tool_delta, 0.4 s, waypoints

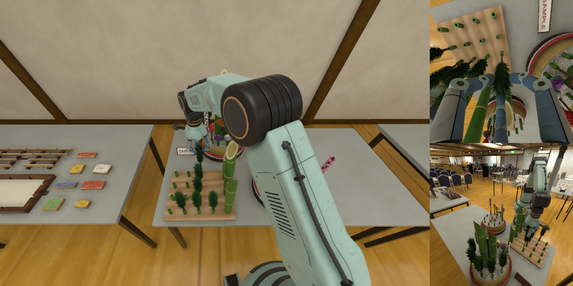R -75 562 488, 4 100 -3, 66 0 75, 32, tips 0 -23 146, 21 12 146, -22 11 145. Base. Camera 817, 0 73 68, 100 0 0

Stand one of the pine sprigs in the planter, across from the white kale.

R432623435500500500485t500511495i484491492m514494494 B500500500
